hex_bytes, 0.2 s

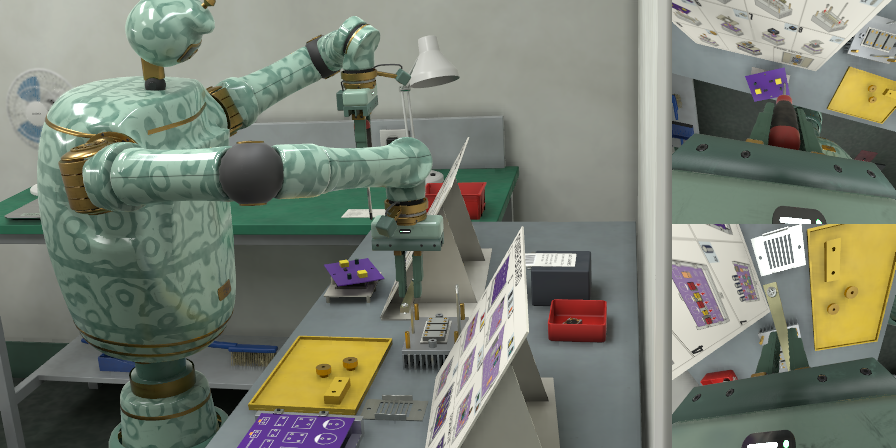R 73 591 1573, -2 100 -1, -98 -2 22, 13. L 19 435 1962, -1 100 1, -22 1 -98, 29. Base. Camera 754, -2 29 96, 100 8 0

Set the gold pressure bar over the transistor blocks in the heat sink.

56E77B7F78118057DAFFF800800800800800800D2E800800800
